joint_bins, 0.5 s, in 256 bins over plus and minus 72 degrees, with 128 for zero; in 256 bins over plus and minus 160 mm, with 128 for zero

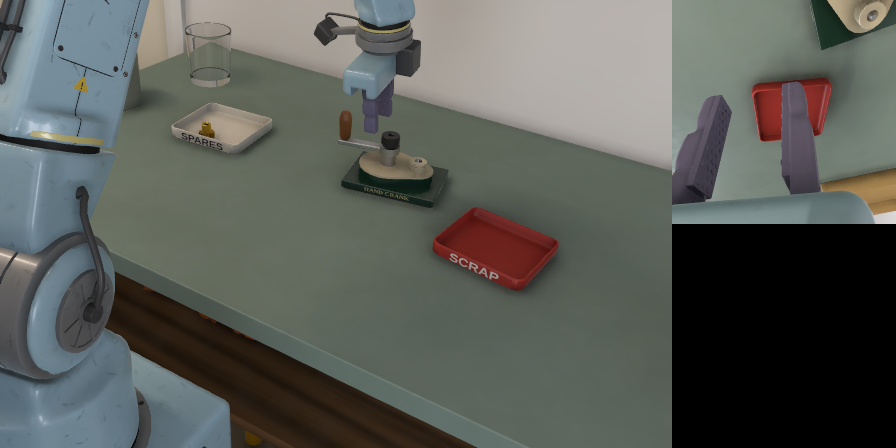R joints -11 27 -25 103 0 54 52, 566 -66 163, 13 -4 -99, 99 8 12, 35. Torso joints 490. Base. Camera -187 -410 527, 73 39 -55, 50 -86 6

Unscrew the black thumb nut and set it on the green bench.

113 142 104 115 143 145 206 124 128 128 128 128
